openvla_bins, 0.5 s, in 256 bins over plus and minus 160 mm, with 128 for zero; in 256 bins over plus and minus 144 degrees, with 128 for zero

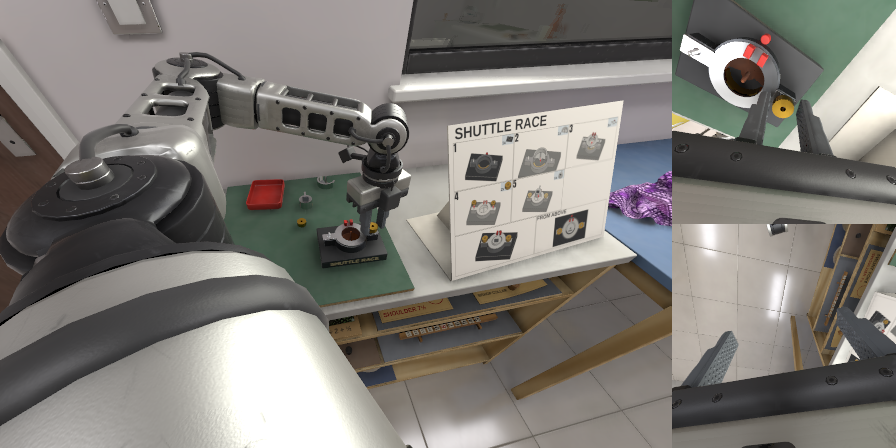R 299 73 38, 0 71 70, -57 -58 58, 110. L 79 3 535, 0 71 70, 87 -35 36, 30. Base. Head 55 45. Camera 450, 0 -71 -70

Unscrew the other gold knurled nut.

128 128 128 128 128 128 255 128 128 128 128 166 165 70 128 128 128 128 128
